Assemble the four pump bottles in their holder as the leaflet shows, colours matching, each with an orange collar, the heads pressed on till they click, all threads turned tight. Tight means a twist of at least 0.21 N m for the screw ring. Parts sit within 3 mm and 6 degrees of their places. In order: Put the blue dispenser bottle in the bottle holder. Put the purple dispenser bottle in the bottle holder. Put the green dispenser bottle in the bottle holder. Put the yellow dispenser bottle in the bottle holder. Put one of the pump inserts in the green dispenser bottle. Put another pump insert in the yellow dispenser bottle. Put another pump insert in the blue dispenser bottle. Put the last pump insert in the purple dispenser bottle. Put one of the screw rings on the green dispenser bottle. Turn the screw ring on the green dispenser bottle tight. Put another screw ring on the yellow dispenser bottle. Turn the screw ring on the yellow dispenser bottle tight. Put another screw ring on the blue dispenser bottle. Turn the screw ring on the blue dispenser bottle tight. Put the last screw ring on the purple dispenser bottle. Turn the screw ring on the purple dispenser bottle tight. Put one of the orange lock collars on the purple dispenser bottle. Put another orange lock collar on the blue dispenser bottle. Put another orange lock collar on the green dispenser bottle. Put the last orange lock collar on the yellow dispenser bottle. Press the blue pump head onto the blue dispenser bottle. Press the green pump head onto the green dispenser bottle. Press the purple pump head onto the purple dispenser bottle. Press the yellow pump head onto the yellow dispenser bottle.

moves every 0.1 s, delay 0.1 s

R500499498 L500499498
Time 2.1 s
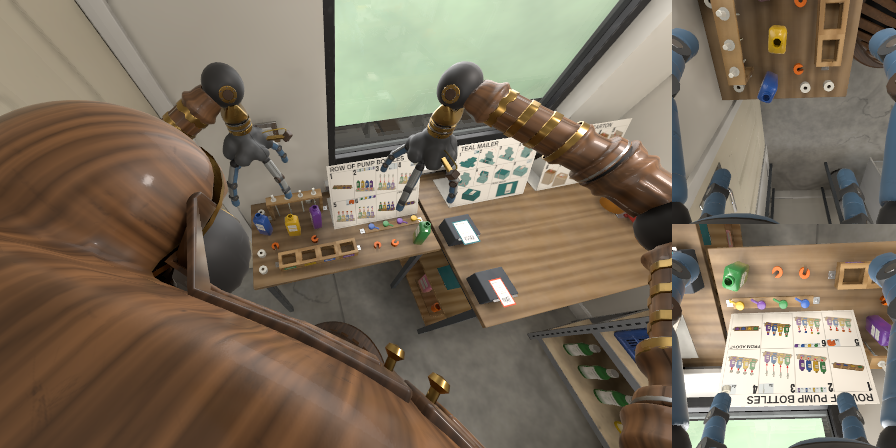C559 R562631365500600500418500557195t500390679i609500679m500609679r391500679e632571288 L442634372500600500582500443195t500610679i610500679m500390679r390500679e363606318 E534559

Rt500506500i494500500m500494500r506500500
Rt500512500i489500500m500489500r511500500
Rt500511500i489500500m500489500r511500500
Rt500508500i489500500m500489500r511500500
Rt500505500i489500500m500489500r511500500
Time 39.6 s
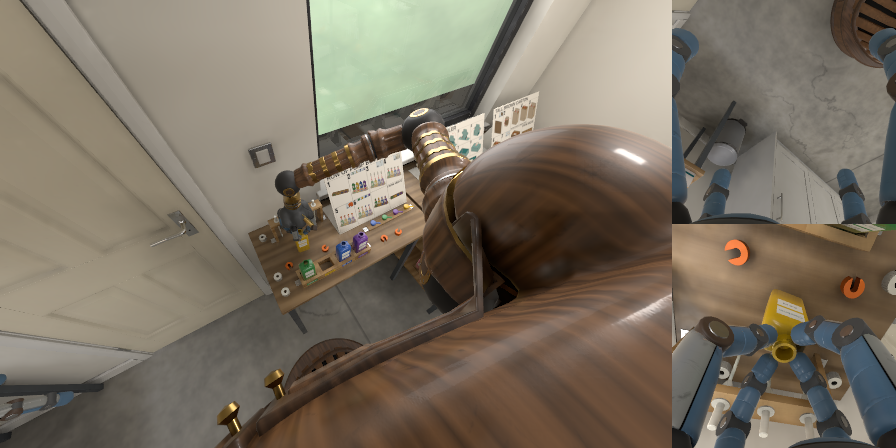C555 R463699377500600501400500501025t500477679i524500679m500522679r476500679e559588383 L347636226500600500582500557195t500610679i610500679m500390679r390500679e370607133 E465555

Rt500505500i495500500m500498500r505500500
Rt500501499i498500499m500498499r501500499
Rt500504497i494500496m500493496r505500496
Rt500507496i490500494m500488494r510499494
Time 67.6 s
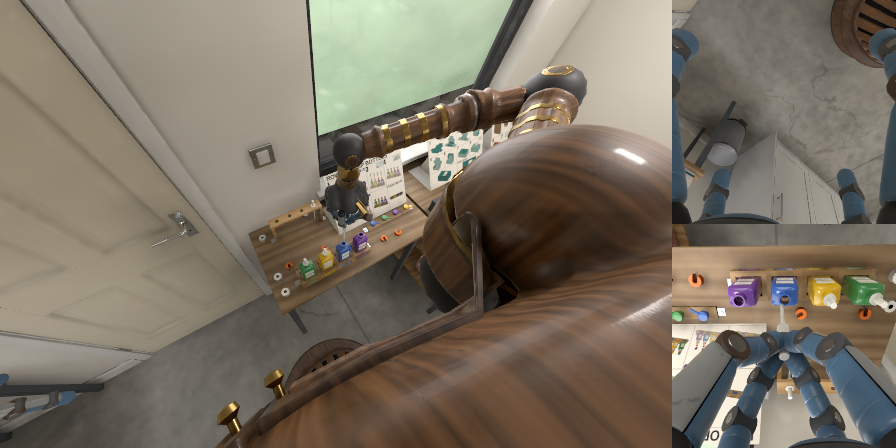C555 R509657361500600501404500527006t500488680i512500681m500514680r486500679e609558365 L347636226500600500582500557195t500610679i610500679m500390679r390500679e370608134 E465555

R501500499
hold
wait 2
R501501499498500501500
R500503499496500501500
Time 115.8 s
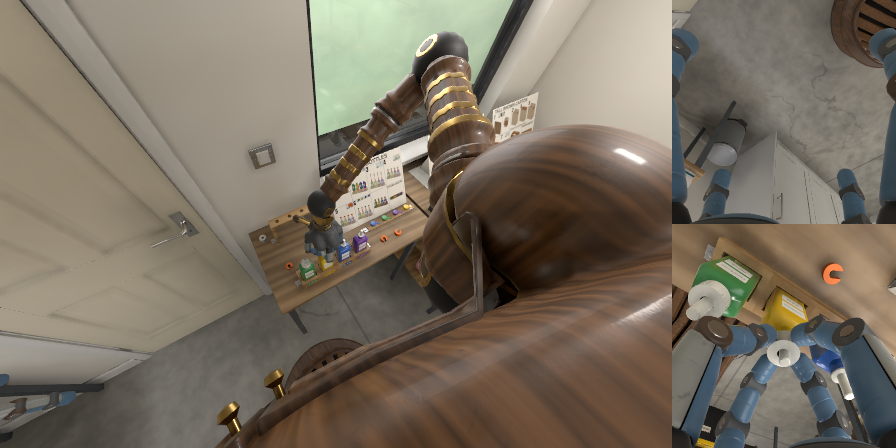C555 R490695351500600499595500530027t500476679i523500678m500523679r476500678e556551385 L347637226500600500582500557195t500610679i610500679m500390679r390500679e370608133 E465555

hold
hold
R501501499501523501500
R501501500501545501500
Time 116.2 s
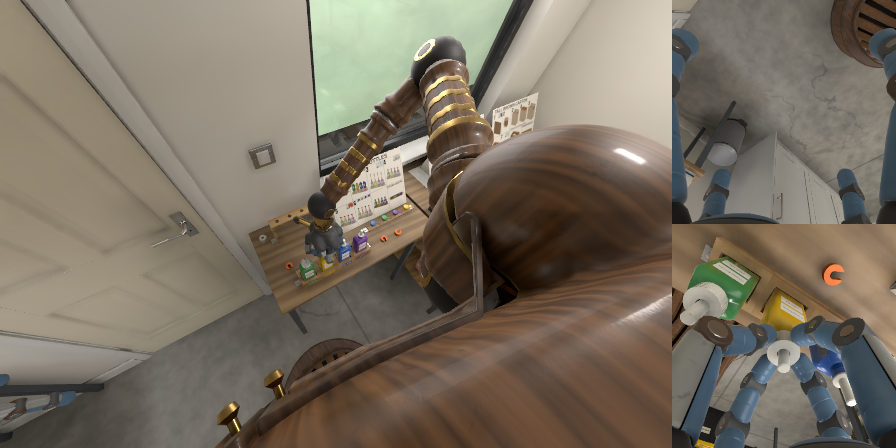C555 R491696351500600500595500530027t500476679i523500678m500523679r476500678e556552385 L347637226500600500582500557195t500610679i610500679m500390679r390500679e370608134 E465555

R502501500500554500500
R502501499500555500500
R502501499500555500500
R501501500500555500500
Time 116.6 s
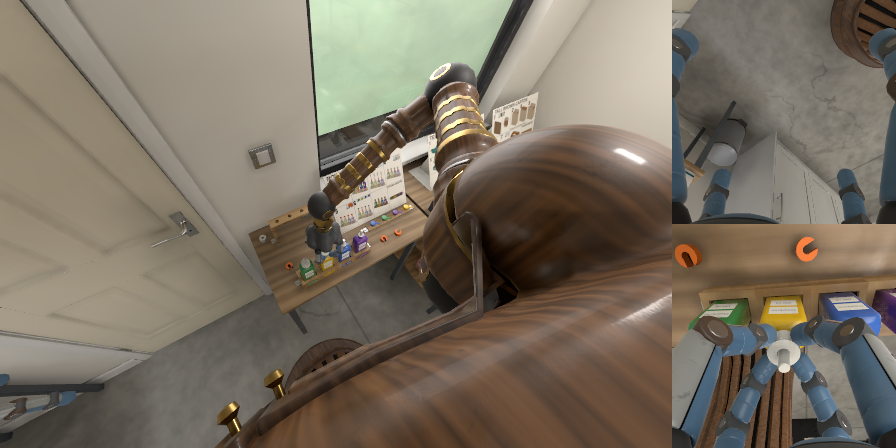C555 R490696351500600500591500458027t500476679i523499679m501523679r476500678e569565384 L347637226500600500582500557195t500610679i610500679m500390679r390500679e370608134 E465555

R501501500500555500500
R501501499501555500500
R502501500501555500500
R502501500500554500500
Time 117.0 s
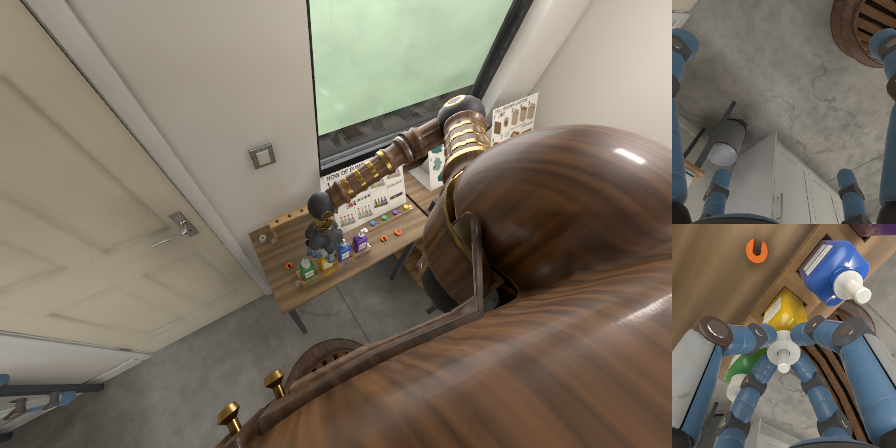C555 R490696351500600500540500408027t500476679i523499679m501523679r476500678e580580379 L347637226500600500582500557195t500610679i610500679m500390679r390500679e370608134 E465555

R502501500500554500500
R501501500500555500500i488501494r510499494
R501501499500555500500
R502501499500555499500
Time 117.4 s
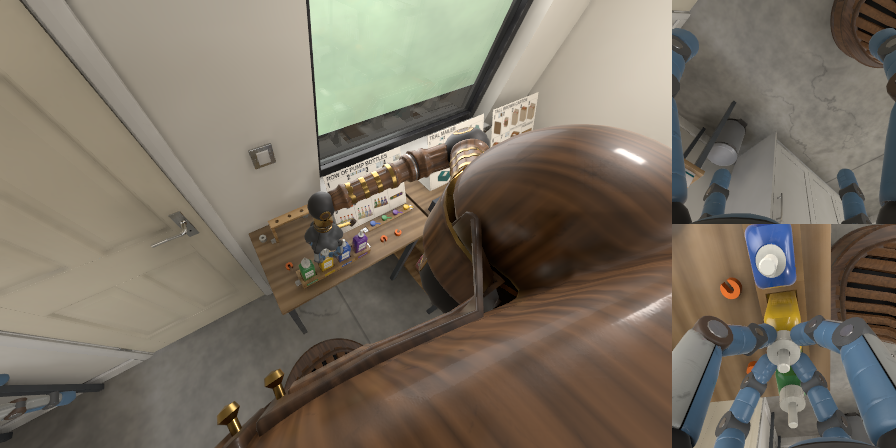C555 R490696351500600500451500413027t500476679i523499679m501523679r477500678e589597372 L347637226500600500582500557195t500610679i610500679m500390679r390500679e370608134 E465555

R502501500501555499500
R501501500501555500500e507538477
R501501500500555500500
R502501500500555500500
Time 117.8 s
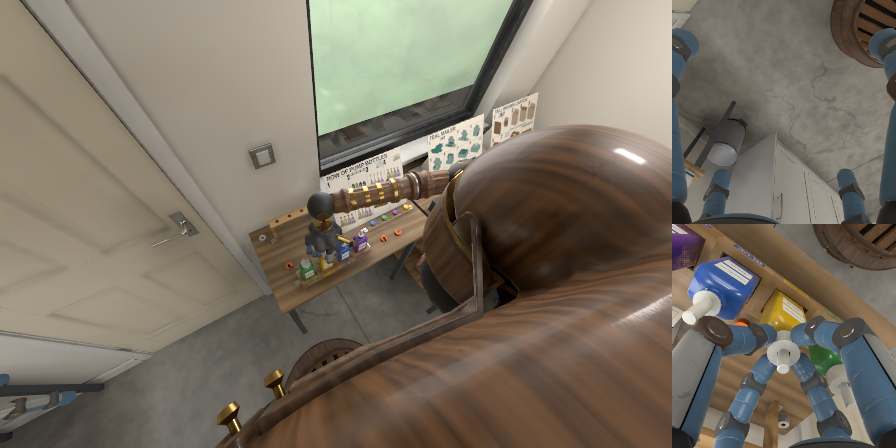C555 R490696351500600500403500477027t500476679i523500679m500523679r476500678e593614362 L347637226500600500582500557195t500610679i610500679m500390679r390500679e370608134 E465555

R502501500500555499500
R502501500500555499500
R502501500501554499500
R502501500501554499500
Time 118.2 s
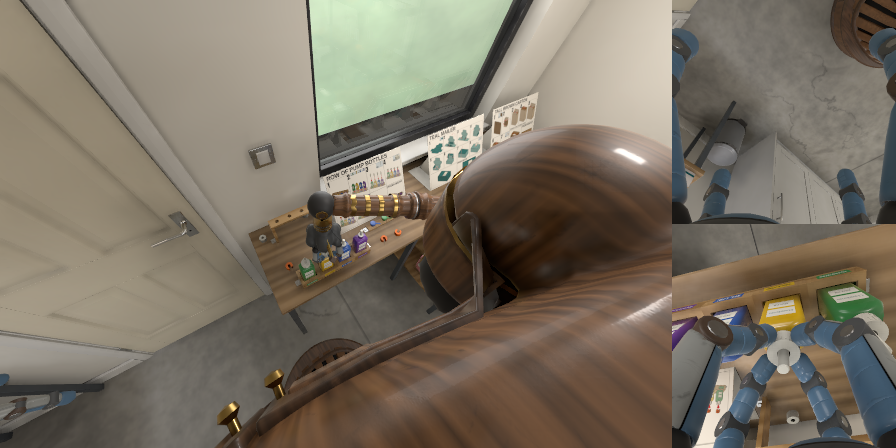C555 R490696351500600499417501556027t500476679i523500679m500523679r476500678e594632349 L347637226500600500582500557195t500610679i610500679m500390679r390500679e370608134 E465555

R501501499500555500500
R501501499500555500500
R502501500500555499500
R502501500500555499500e479534461
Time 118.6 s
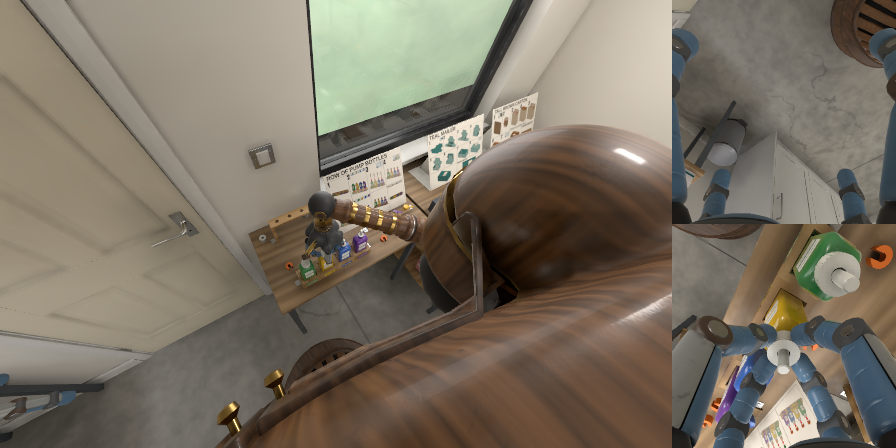C555 R490697351499600499484501599027t500476679i523500679m500523679r476500678e590649332 L347637226500600500582500557195t500610679i610500679m500390679r390500679e370608134 E465555

R502501499501552499500
R502501499501548499500e480523469
R502501500500534499500r510500496e488511484
R502501500
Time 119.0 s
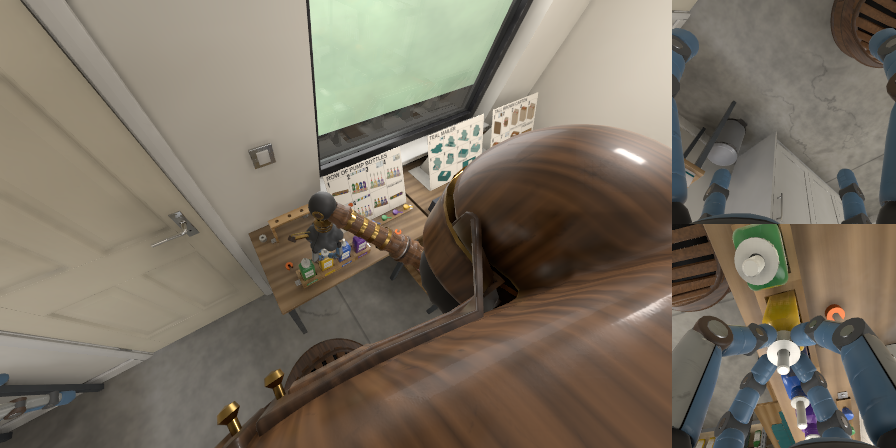C555 R490696351499600499550501586027t500476679i523500679m500523679r476500678e582662315 L347637226500600500582500557195t500610679i610500679m500390679r390500679e370608134 E465555

R501501500500503500500
hold
hold
R501500500
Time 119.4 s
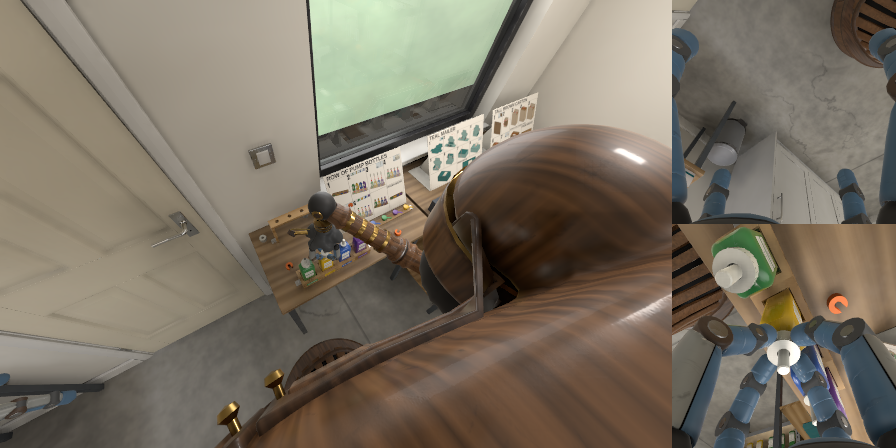C555 R490697351499600500568501574027t500476679i523500679m500523679r476500678e581663314 L347637226500600500582500557195t500610679i610500679m500390679r390500679e370608134 E465555

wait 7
Rm500487494
Rt500504498i494500497m500494497r505500498e503497504
R502501499500499500500t500499500i501500500m501500500r499500500e506494509
R502501499500493500500m500501500
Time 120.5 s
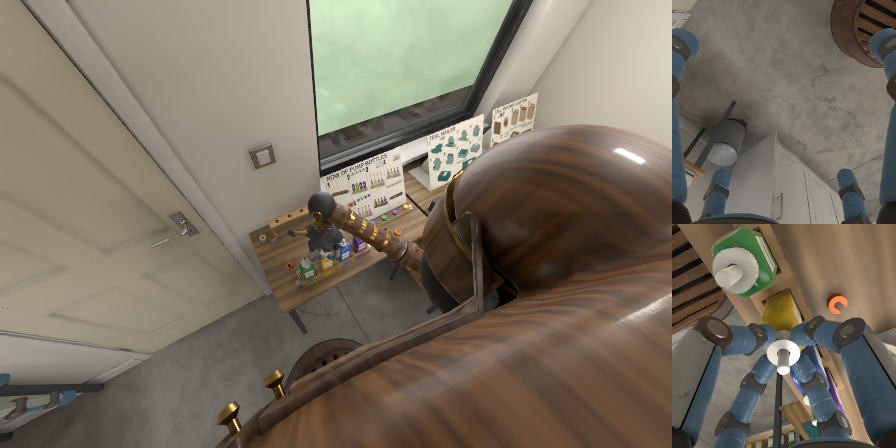C555 R490697352500600500567501574028t500476679i524500679m500523679r476500678e581662315 L347637226500600500582500557195t500610679i610500679m500390679r390500679e370608134 E465555

R502501500500485500500t500498500i501500500m500501500r498500500
R502501500500469500500t500498500i502500500m500502500r498500500
R502500500500454500500t500497500i503500500m500503500r497500500
R502499500500448501500r498500500
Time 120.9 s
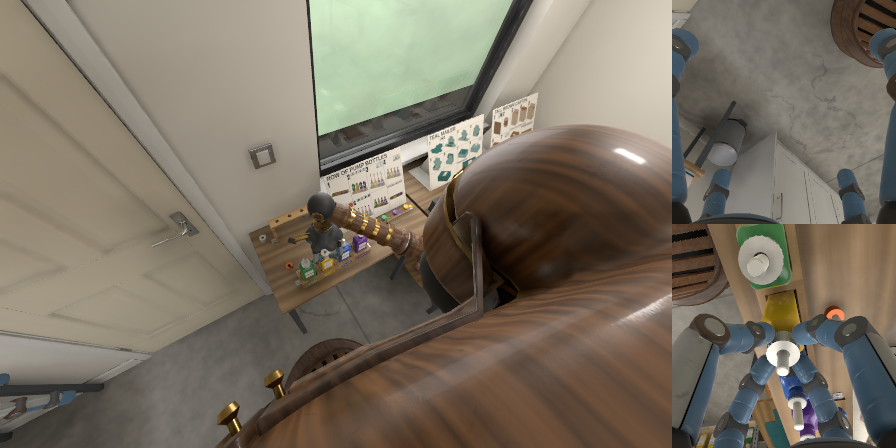C555 R490697351500600500546500589032t500474679i525500679m500525680r474500678e586657322 L347637226500600500582500557195t500610679i610500679m500390679r390500679e370608134 E465555

R502499500499447501500t500499500r499500500e517461542
R502499500499446500500m500502500
R502499500499446500500m500502499
R501500500499447501500
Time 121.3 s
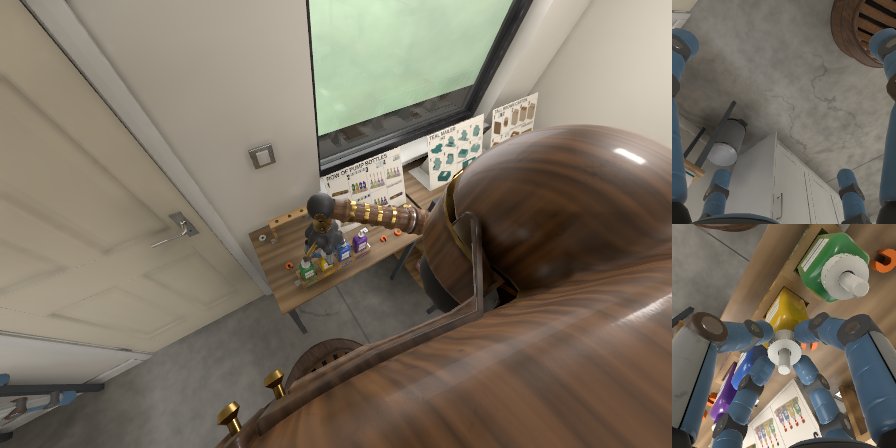C555 R490697351501600500468500595036t500472679i528500679m500528680r472500678e592641341 L347637226500600500582500557195t500610679i610500679m500390679r390500679e370608134 E465555

R501499500499447501500
R501499500499447501500r499500500
R501499500499447501500i501500500
R502500499499447500500e495458530
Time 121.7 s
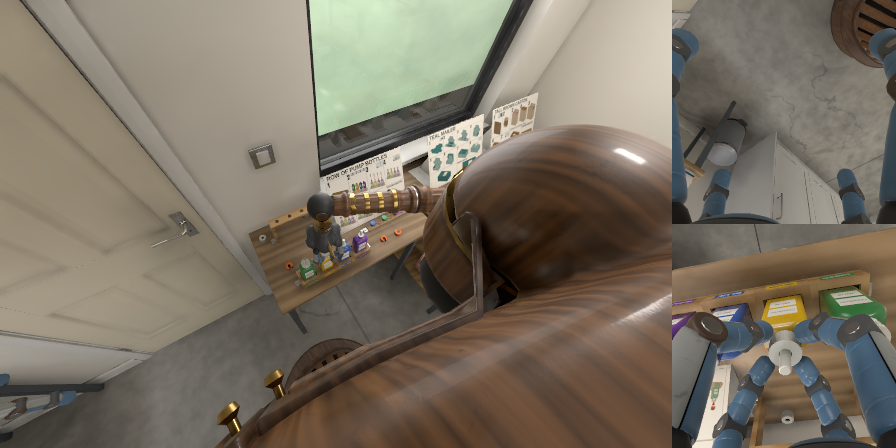C555 R490697351501600500406501533038t500471679i528500679m500529679r472500678e594624355 L347637226500600500582500557195t500610679i610500679m500390679r390500679e370608134 E465555

R502499500500447500500m500499500
R501499500500447501500
R501499499499447501500
R501499499499447500500
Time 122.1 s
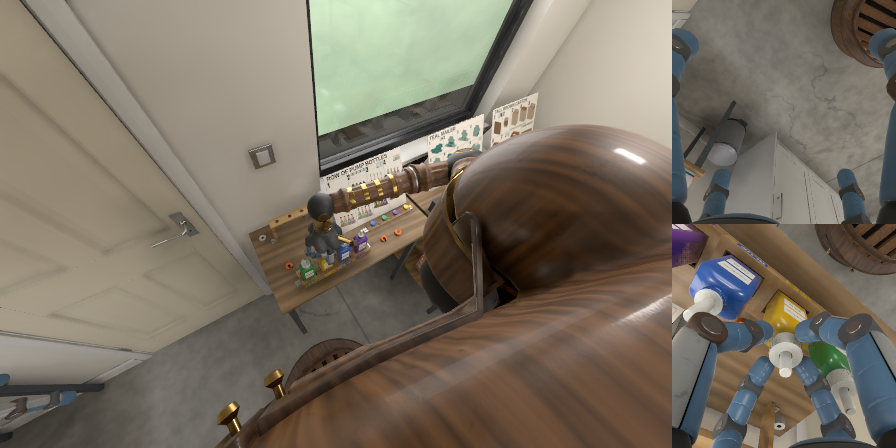C555 R491697351500600500411501454037t500471679i529500679m500528679r471500678e591606367 L347637226500600500582500557195t500610679i610500679m500390679r390500679e370608134 E465555

R502499500500447500500
R501499500500447500500
R501499500500447500500
R501499499499447500500
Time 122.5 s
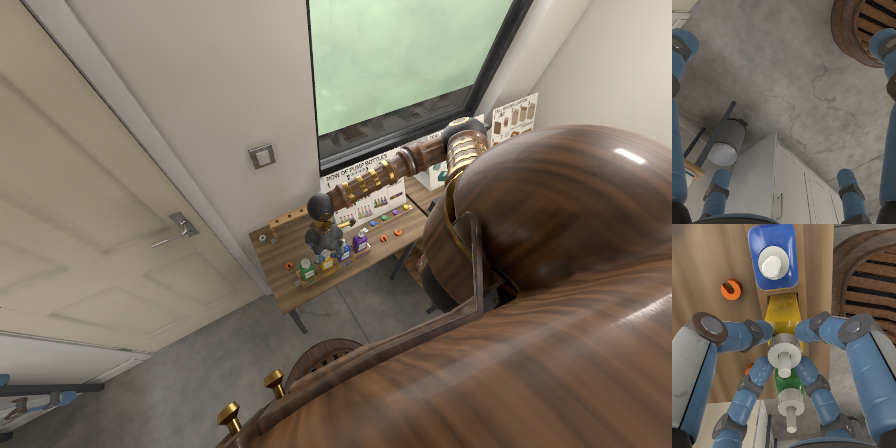C555 R491697351501600501463501407037t500471679i529500679m500528679r471500678e584590376 L347637226500600500582500557195t500610679i610500679m500390679r390500679e370608134 E465555

R501499499499447500500
R501499500500447501500e477465511
R502499500500448501500
R502499500499448500500
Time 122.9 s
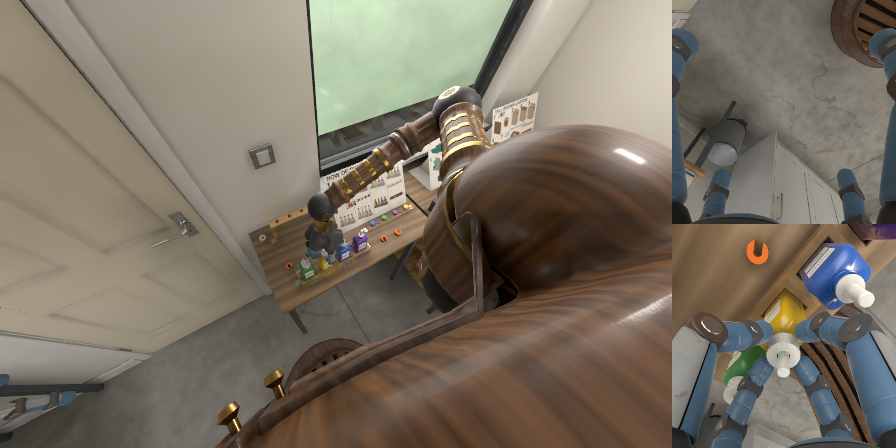C555 R491697351500600501542501409037t500471679i529500679m500528679r471500678e575574382 L347637226500600500582500557195t500610679i610500679m500390679r390500679e370608134 E465555

R502499499499447500500
R501499499500447500500
R501499500500447500500
R501500500500447500500
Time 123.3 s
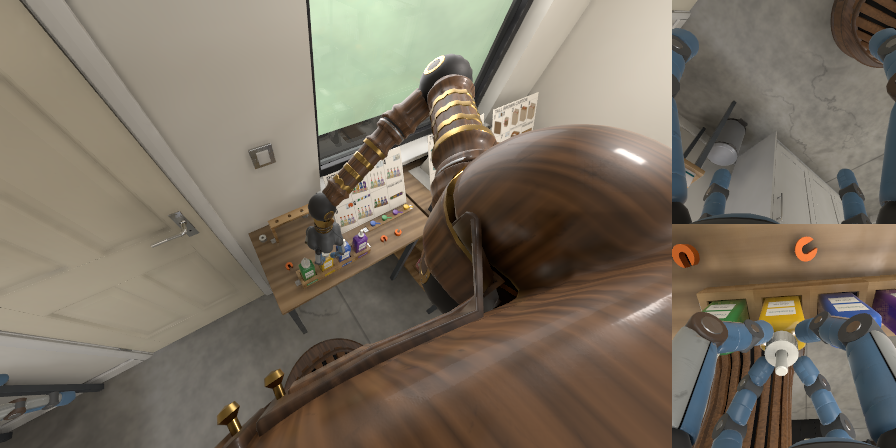C555 R491697351500600501597500477037t500471679i529500679m500528679r471500678e563559385 L347637226500600500582500557195t500610679i610500679m500390679r390500679e370608134 E465555

R501500500500451500500
R501499500499469500500
hold
hold
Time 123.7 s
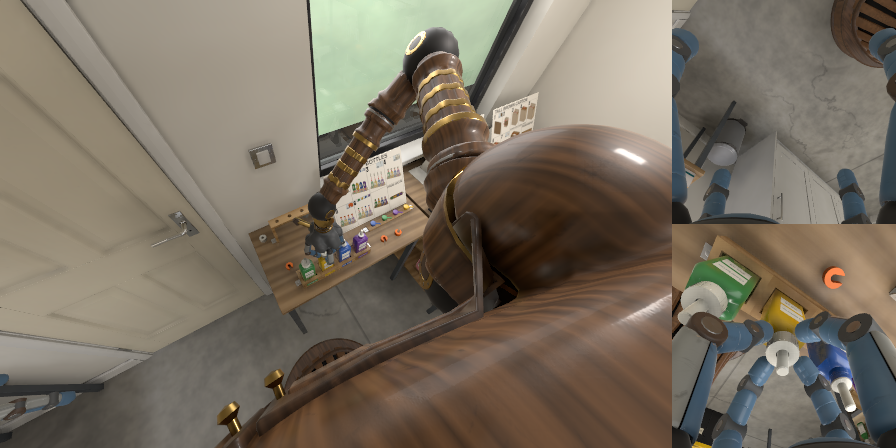C555 R491697351500600500594500534037t500471679i529500679m500528679r471500678e551548385 L347637226500600500582500557195t500610679i610500679m500390679r390500679e371608134 E465555

R502500499
Rt500503500i497500500m500498500r502500500
Rt500505500i495500500m500495500r504500500
R501500499500501500500t500505500i495500500
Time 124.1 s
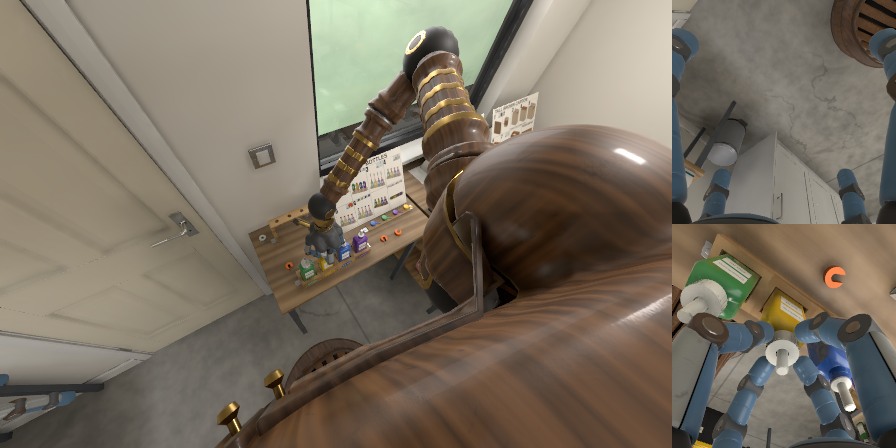C555 R491697351500600500594500534034t500473679i528500679m500527679r472500679e551548385 L347636226500600500582500557195t500610679i610500679m500390679r390500679e370608134 E465555

R501500500500507500500t500506500i494500500m500495500r504500500
R502500500500515500500t500500499i499500500m500500499r504500501
R502500500500531500500t500503498i497500498m500497498r502500499
R502500500501546500500t500506497i493500496m500492497r506500497
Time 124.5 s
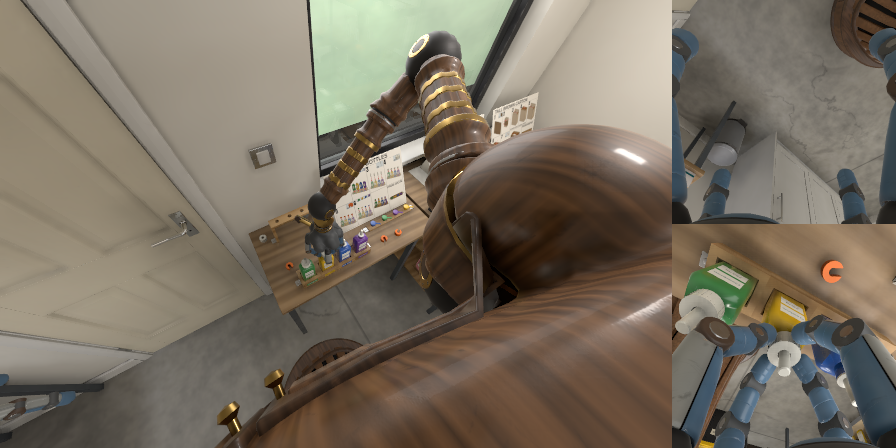C555 R491697351500600500598500517030t500475679i525499680m500525679r475500680e553550385 L347637226500600500582500557195t500610679i610500679m500390679r390500679e371608134 E465555

R502500500501552500500t500509496i488501494m499488495r509500494
R502500499501553501500t500509496i487501494m499487494r511499494
R501500499500553501500
R501500499500553500500
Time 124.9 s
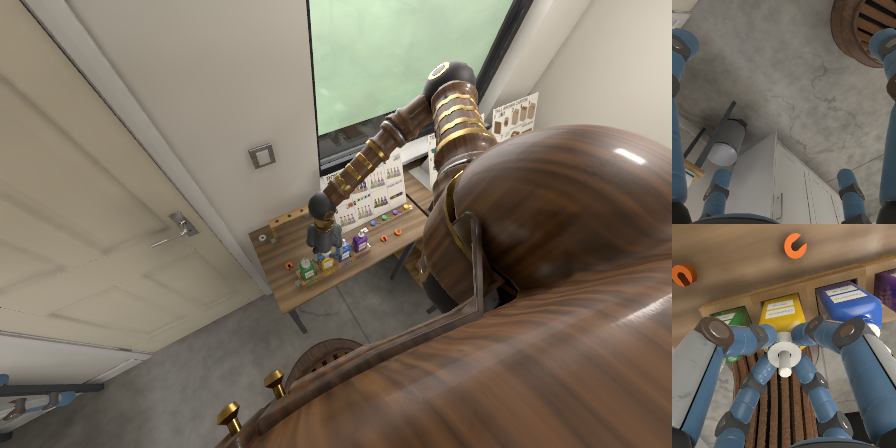C555 R491697351500600500582500442027t500477679i523500679m500524679r476500678e566562384 L347636226500600500582500557195t500610679i610500679m500390679r390500679e370608133 E465555

R501500500500553500500
R501500500501553500500
R501500499501553500500
R501501499500553500500
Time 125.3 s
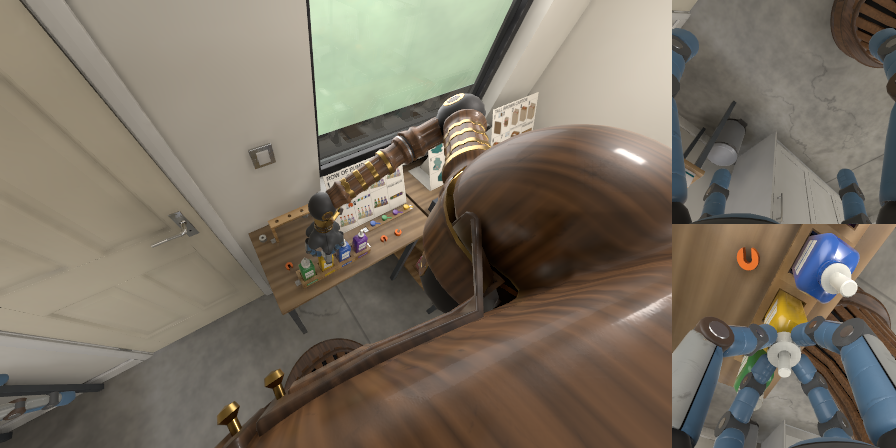C555 R491697351500600500515500401027t500477679i523500679m500524679r476500678e578577380 L347637226500600500582500557195t500610679i610500679m500390679r390500679e370608134 E465555

R501501499500553500500
R501500500500553500500e514534485
R500500500500553500500
R501500499500554499500
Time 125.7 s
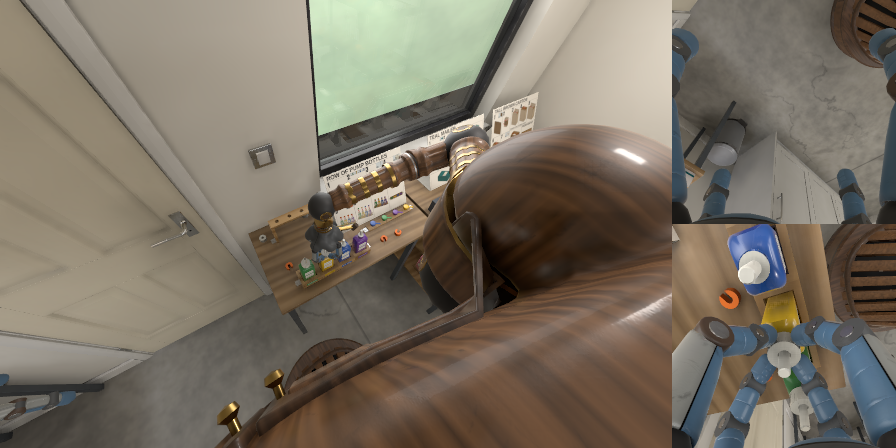C555 R491697351500600500438500421027t500477679i523500679m500524679r476500678e587593374 L347637226500600500582500557195t500610679i610500679m500390679r390500679e370608134 E465555

R501500499501554499500
R501500500501553500500
R501500499500553500500
R501500499500553500500
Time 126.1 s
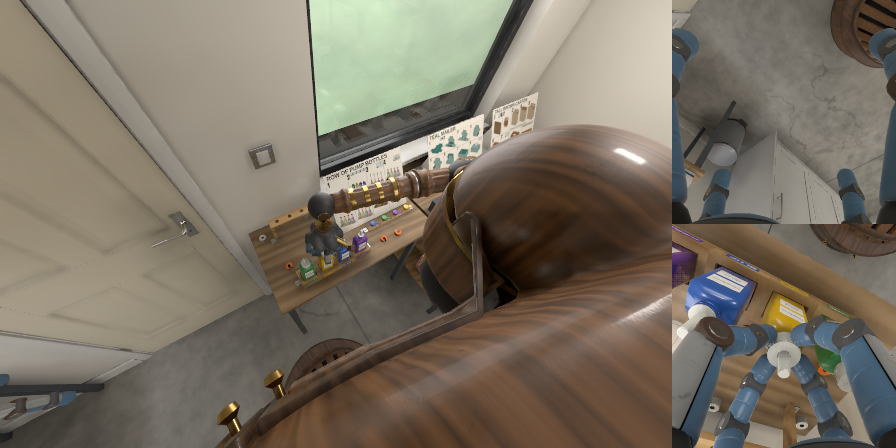C555 R491697351500600500400500491027t500477679i523500679m500524679r476500678e593610364 L347637226500600500582500557195t500610679i610500679m500390679r390500679e370608134 E465555

R501500500501553499500i488500494m501488494r510501495
R501501500501553499500
R501501500500553500500
R501500499500553500500e496537468
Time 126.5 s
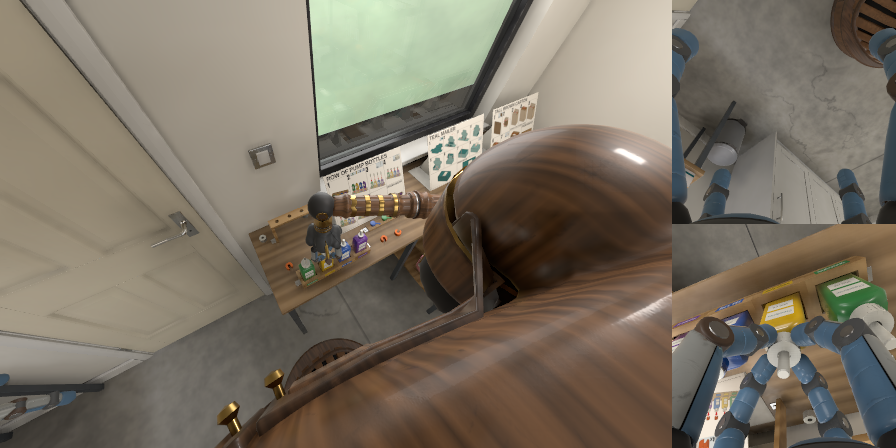C555 R491698351500600499425501566027t500477679i523500679m500524679r476500678e595628351 L347637226500600500582500557195t500610679i610500679m500390679r390500679e370608134 E465555

R501500499501553499500
R501500499501553499500
R501500499500553500500
R501500499500553500500
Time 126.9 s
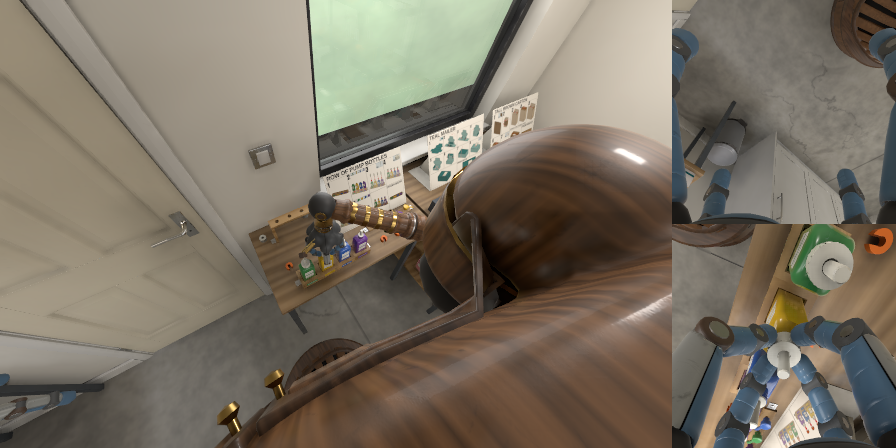C555 R491698351500600499496501600027t500477679i523500679m500524679r476500678e592645336 L347637226500600500582500557195t500610679i610500679m500390679r390500679e370608134 E465555

R501500500501553499500
R501500499501549499500
R501500499501530499500e485516479
R501500500501510499500
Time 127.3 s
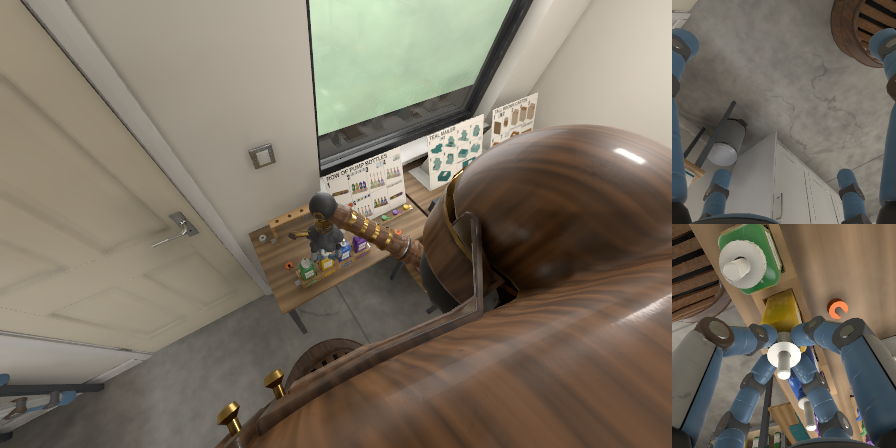C555 R491698351499600499560501580027t500477679i523500679m500524679r476500678e584660317 L347637226500600500582500557195t500610679i610500679m500390679r390500679e370608134 E465555

R501500500
R501500500500500500500
Rt500507497i491500496m501491496r508500496
Rt500502499i497500499m500497499r503500499e502497506
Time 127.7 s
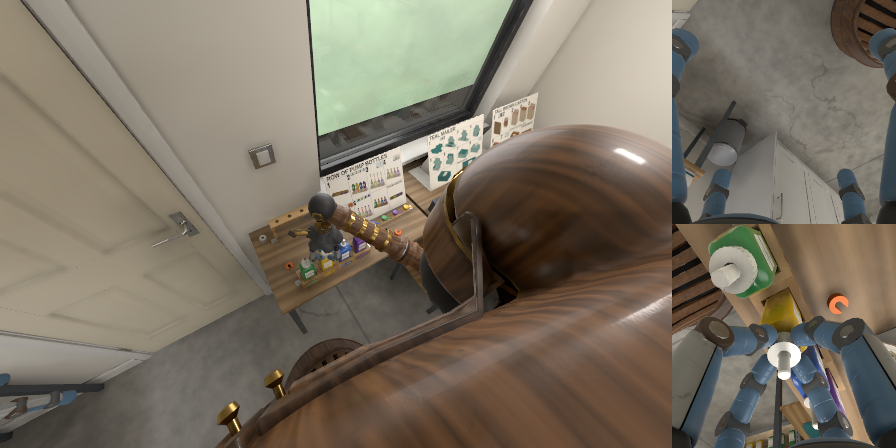C555 R491698351500600500568500574027t500477679i523500679m500524679r476500678e583661316 L347637226500600500582500557195t500610679i610500679m500390679r390500679e370608134 E465555

R502499499500498500500t500499500i501500500m500501500r499500500e506493512
R502499499500493500500t500499500i501500500m500501500r499500500e511486521
R502500500500485500500t500498500i502500500m500502500r498500500e515478530
R501500500500468501500t500498500r498500500
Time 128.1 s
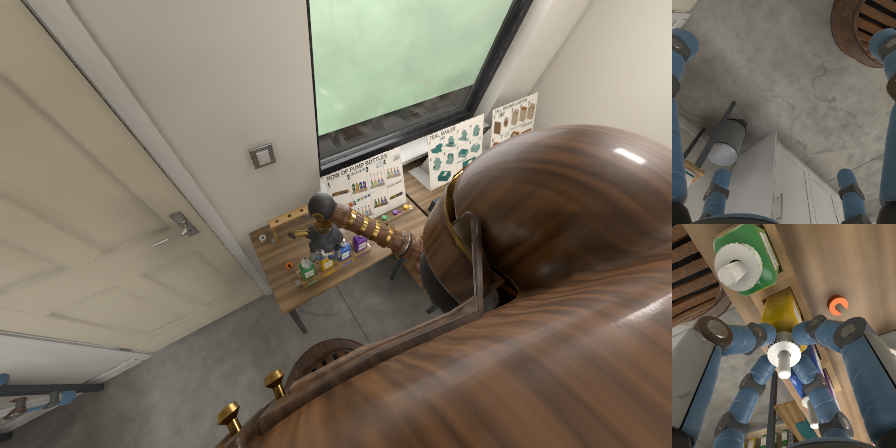C555 R491698351500600500562500579031t500475679i525500679m500526679r474500679e585658321 L347637226500600500582500557195t500610679i610500679m500390679r390500679e370608134 E465555

R501500500499453501500t500497500i503500500m500503500r497500500e517464541
R501499500499446500500m500502500r499500500
R502499500499445500500
R502500499499445501500
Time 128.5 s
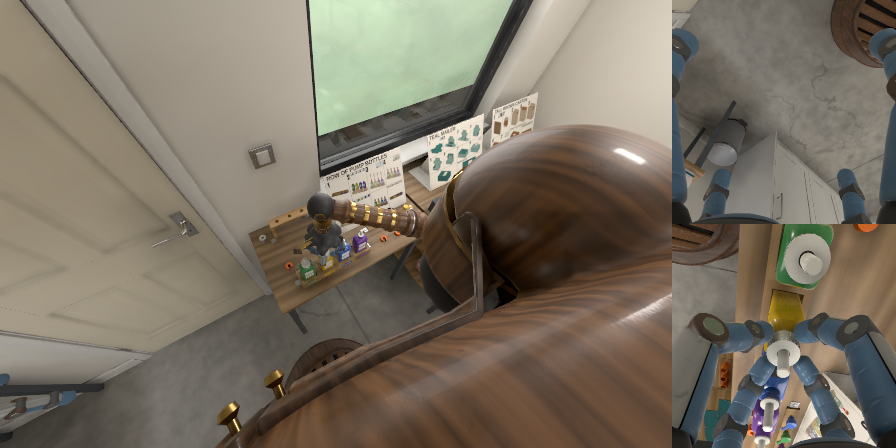C555 R490698351501600500497500600036t500472679i528500679m500528679r472500679e592643338 L347637226500600500582500557195t500610679i610500679m500390679r390500679e370608134 E465555

R501499500499445501500r499500500
R501499500499446501500e501457536
R501499500499446501500
R502499499499445500500
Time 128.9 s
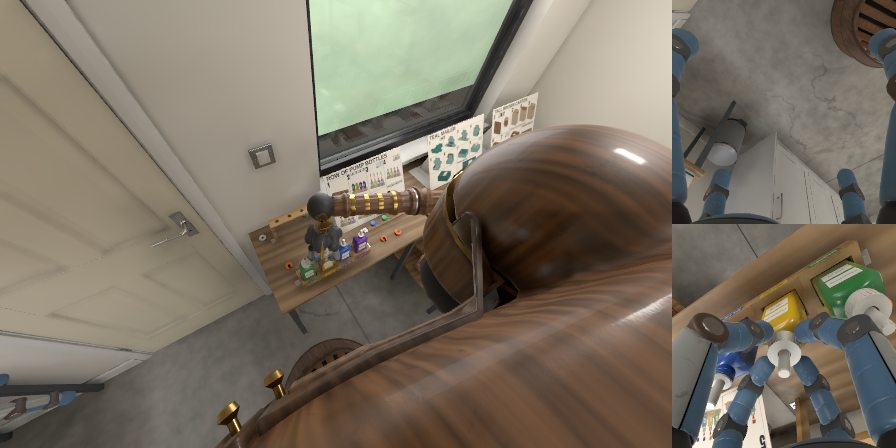C555 R490698351501600500431501572037t500472679i528500679m500528679r472500679e594625354 L347637226500600500582500557195t500610679i610500679m500390679r390500679e370608134 E465555

R502499499500445500500
R501500500500446501500
R501499500499450501500
R501499500499469500500
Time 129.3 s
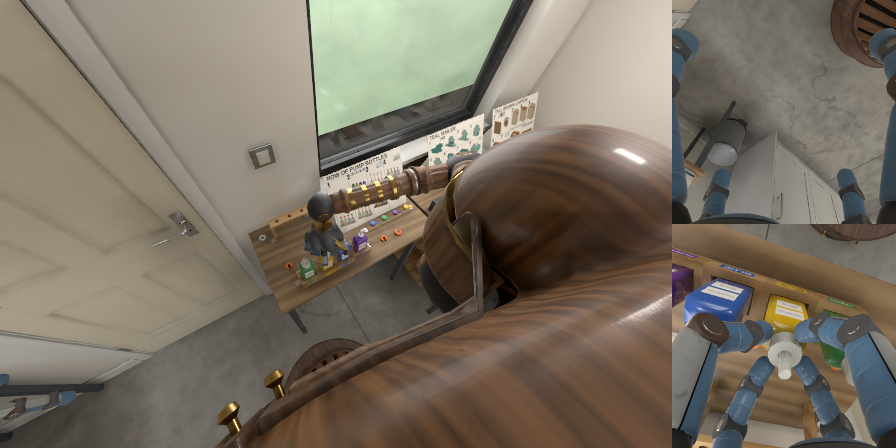C555 R491698351501600501400501497037t500472679i528500679m500528679r471500679e591608366 L347637226500600500582500557195t500610679i610500679m500390679r390500679e370608134 E465555

R501499500500489500500
hold
hold
Rt500504500i496500500m500497500r502500501
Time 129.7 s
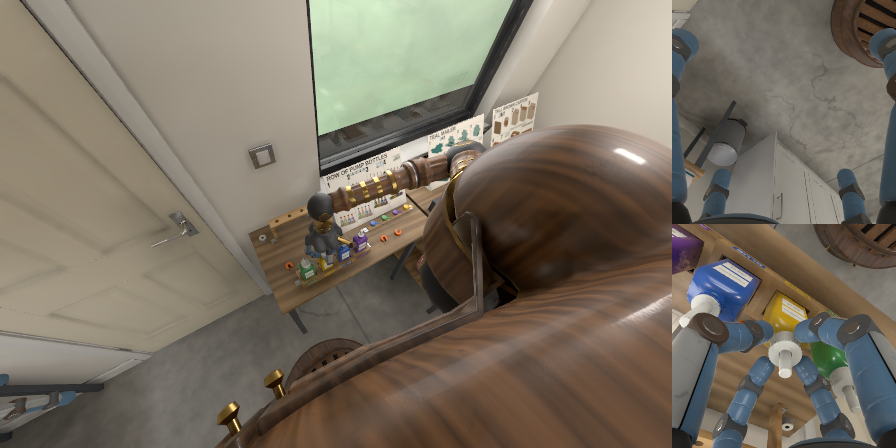C555 R491697351501600500405501469037t500472679i528500679m500528679r471500679e590602370 L347637226500600500582500557195t500610679i610500679m500390679r390500679e370608134 E465555

R501500499500502500500t500506500i494500500m500494500r504500501
R501500499500507500500t500506500i494500500r505500500e500502499
R501500500500515500500i498500499m500499499r507500499
R502500500500530500500t500503499i497500499m500497499r502500499
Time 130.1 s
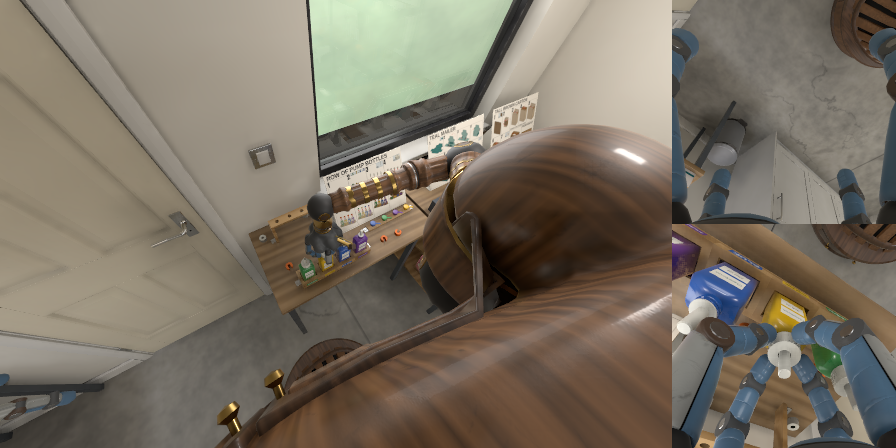C555 R491698351501600500403501474030t500476680i525500680m500526680r474500680e590602369 L347637226500600500582500557195t500610679i610500679m500390679r390500679e370608134 E465555

R502501499500543500500t500507496i490500495m500489495r508500496
R501501499500549500500t500512493i482501491m499482491r515499492
R501500500500550500500t500515492i478501488m499477488r520499489
R501500500501550500500
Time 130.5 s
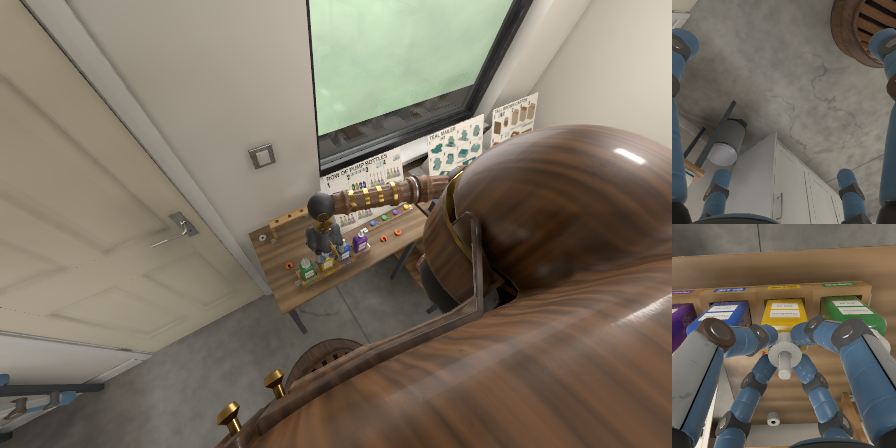C555 R491698351501600499405501531028t500478679i524499679m500525679r476501679e593615361 L347637226500600500582500557195t500610679i610500679m500390679r390500679e370608134 E465555

R501500499501550500500e502536473
R501500500500550500500i480501489m500479489
R501501500500548500500
R501501500501538499500
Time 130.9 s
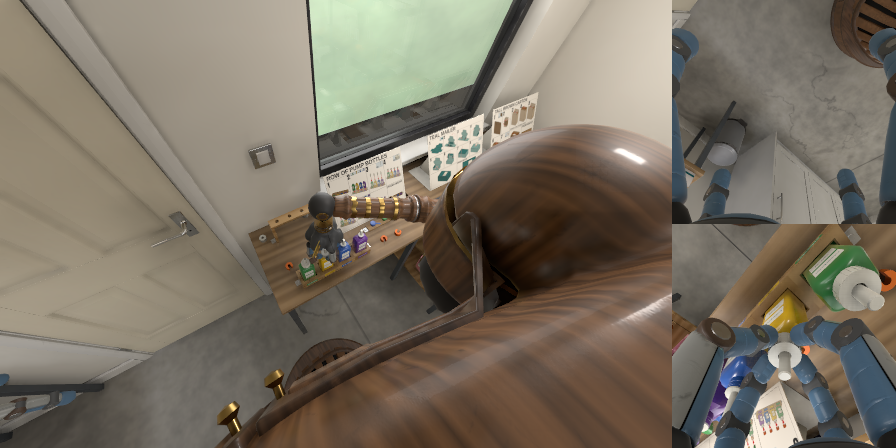C555 R491698351500600499453501588027t500478679i523499679m500525679r476500679e595631349 L347637226500600500582500557195t500610679i610500679m500390679r390500679e370608134 E465555

R501500499501526499500e495516486
R501500500501521500500i479505489m496478489r518497491e499500500
R501501500500521500500e500498503
R501500500500520500500i479508489m493479489r517494491
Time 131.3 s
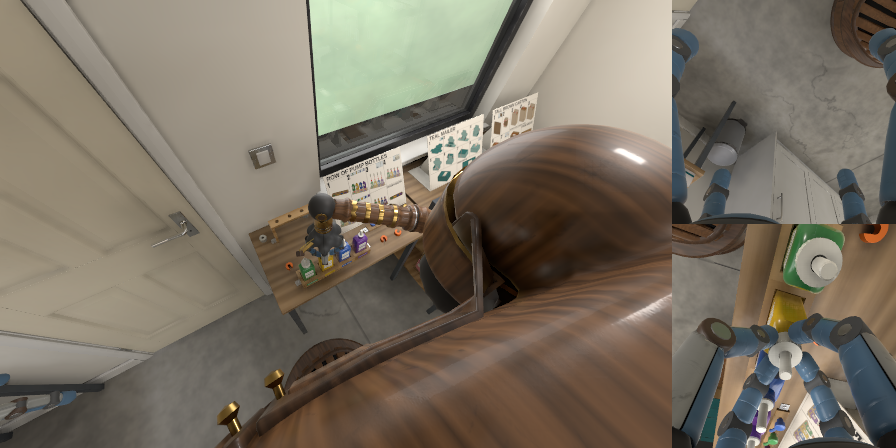C555 R491698351500600500501500600026t500478679i523496679m504524679r478503678e594639342 L347637226500600500582500557195t500610679i610500679m500390679r390500679e370608134 E465555

R501500500500520500500e498504497
R502500500500521500500i479510489m491480489r516491491e500498502
R502500500500520500500
R501500500500513500500i480513489m489480489r516489491
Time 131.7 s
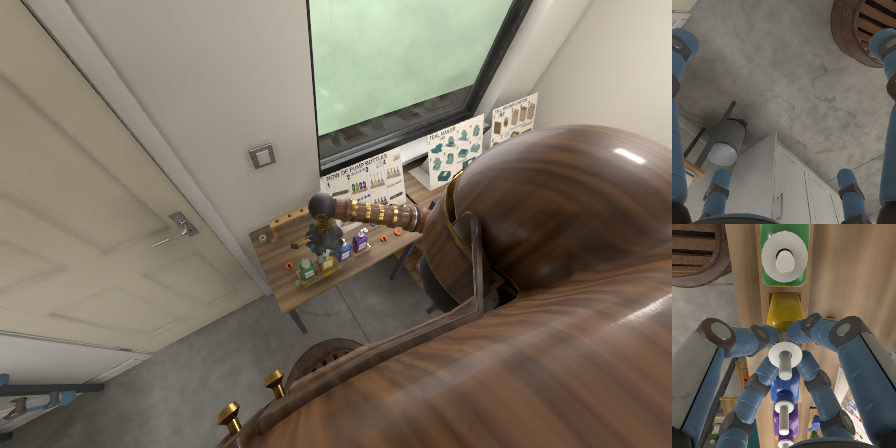C555 R491698351500600499531501595025t500478679i523495679m506523679r478505678e594639342 L347637226500600500582500557195t500610679i610500679m500390679r390500679e370608134 E465555

hold
Rt501513493i480515489m487480489r516487491
Rt501514493m486480489r516486491
Rt501510495i484506492m495484492r513494493
Rt500504498i495504498m496495498r504496498
Rt500499500i501500500m500501500r499500500
